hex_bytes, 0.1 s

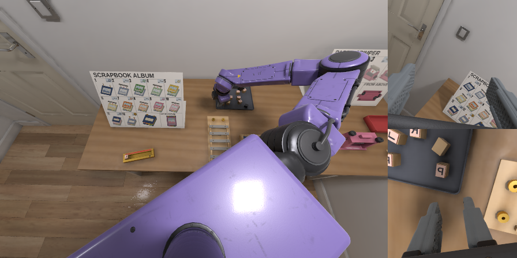R 137 649 482, 1 98 19, 31 18 -93, 30. L -518 267 -63, -30 7 95, 90 -32 30, 94. Base. Head -33 64. Camera 1527, 0 90 43, 100 0 0

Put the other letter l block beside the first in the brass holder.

89171284A758883951AD7800800800800800800000800800800800800
